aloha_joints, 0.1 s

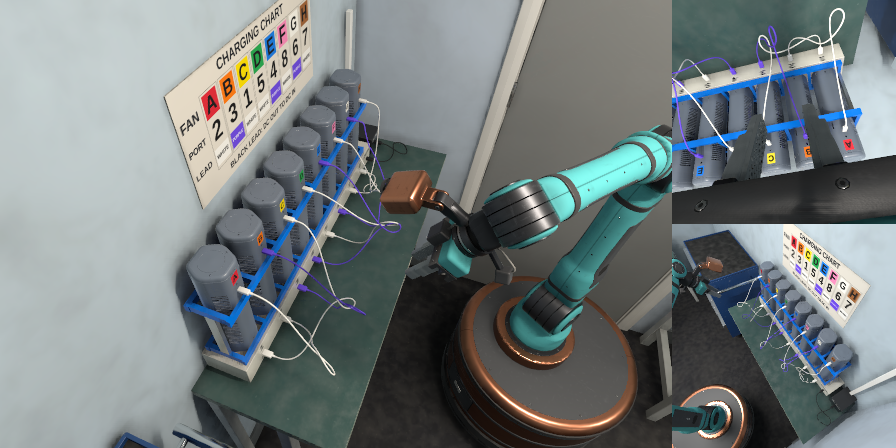R joints -64 -7 86 -28 81 55, 411 474 1195, 56 8 -82, -15 99 0, 35. Camera 308 947 1833, 33 -57 -75, -87 -50 0
[-1.113, -0.117, 1.502, -0.494, 1.406, 0.958, 0.31]

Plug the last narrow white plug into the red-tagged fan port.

done
